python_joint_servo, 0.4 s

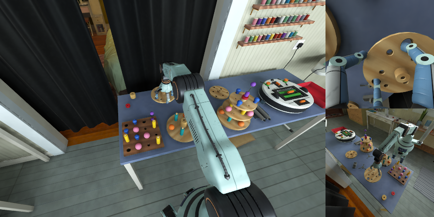R joints 18 63 44 2 66 -4, 639 -210 74, 0 0 -100, 97 -25 0, 91, tips 0 -40 146, 57 23 147, -56 22 147. Torso joints 277. Base. Camera 41 170 745, 58 -34 -74, -51 -86 0
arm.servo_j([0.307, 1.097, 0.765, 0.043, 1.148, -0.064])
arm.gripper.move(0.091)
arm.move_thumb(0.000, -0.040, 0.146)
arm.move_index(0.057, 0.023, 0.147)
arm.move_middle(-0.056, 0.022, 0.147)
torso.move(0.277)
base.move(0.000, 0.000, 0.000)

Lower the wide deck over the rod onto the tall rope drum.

arm.servo_j([0.318, 0.895, 0.902, 0.042, 1.206, -0.063])
arm.gripper.move(0.076)
arm.move_thumb(0.000, -0.016, 0.138)
arm.move_index(-0.006, 0.001, 0.127)
arm.move_middle(0.006, 0.001, 0.127)
